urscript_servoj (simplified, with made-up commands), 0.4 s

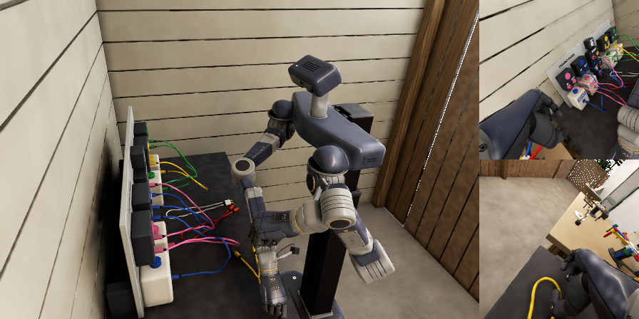R joints -45 73 -95 39 88 -36 -8, 282 384 21, 0 0 -100, -2 100 0, 25, tips 16 19 106, 16 75 108, 6 44 74, -10 40 66, -21 39 59. L joints 88 80 -34 84 108 -105 -19, 367 440 406, 12 -25 -96, -88 43 -22, 12, tips 15 -28 124, 16 -66 125, 6 -44 75, -10 -40 66, -21 -39 59. Torso joints 601. Base. Camera 589 1036 1014, -22 -83 -51, -97 24 2
right: servoj([-0.7854, 1.2674, -1.6648, 0.6826, 1.5376, -0.6320, -0.1417])
right: rq_move(189)
right: set_thumb([0.016, 0.019, 0.106])
right: set_index([0.016, 0.075, 0.108])
right: set_middle([0.006, 0.044, 0.074])
right: set_ring([-0.010, 0.040, 0.066])
right: set_little([-0.021, 0.039, 0.059])
left: servoj([1.5338, 1.4041, -0.5894, 1.4662, 1.8844, -1.8336, -0.3372])
left: rq_move(222)
left: set_thumb([0.015, -0.028, 0.124])
left: set_index([0.016, -0.066, 0.125])
left: set_middle([0.006, -0.044, 0.075])
left: set_ring([-0.010, -0.040, 0.066])
left: set_little([-0.021, -0.039, 0.059])
set_torso([0.601])
set_base([0.000, 0.000, 0.0000])

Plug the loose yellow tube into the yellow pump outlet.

right: servoj([-0.8020, 1.2581, -1.6571, 0.6577, 1.5415, -0.6267, -0.1552])
right: rq_move(214)
right: set_thumb([0.017, 0.023, 0.107])
right: set_index([0.017, 0.067, 0.108])
right: set_ring([-0.010, 0.040, 0.067])
right: set_little([-0.021, 0.039, 0.060])
left: set_index([0.015, -0.066, 0.125])
